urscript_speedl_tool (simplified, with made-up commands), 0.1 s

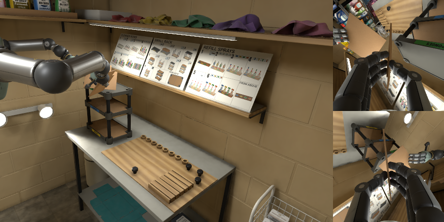R -340 319 1181, -28 50 82, -79 -61 10, 0, tips 0 -9 144, 23 7 147, 0 7 146, -23 7 146. L -502 336 1443, 81 48 -33, -3 59 80, 0, tips 0 8 145, 23 -9 146, 0 -8 146, -23 -6 146. Base. Camera 1619, 2 37 93, 100 -6 0

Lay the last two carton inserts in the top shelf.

right: speedl(in_tool([-0.033, 0.017, 0.098, -0.02, -0.27, 0.56]), a=5)
right: rq_move(255)
right: set_thumb([0.000, 0.000, 0.000])
right: set_index([0.000, 0.000, 0.000])
right: set_middle([0.000, 0.000, 0.000])
right: set_ring([0.000, 0.000, 0.000])
left: speedl(in_tool([-0.002, 0.075, -0.053, 0.01, -0.27, -0.58]), a=5)
left: rq_move(255)
left: set_thumb([0.000, 0.000, 0.000])
left: set_index([0.000, 0.000, 0.000])
left: set_middle([0.000, 0.000, 0.000])
left: set_ring([0.000, 0.000, 0.000])
set_base([0.000, 0.000, 0.00])
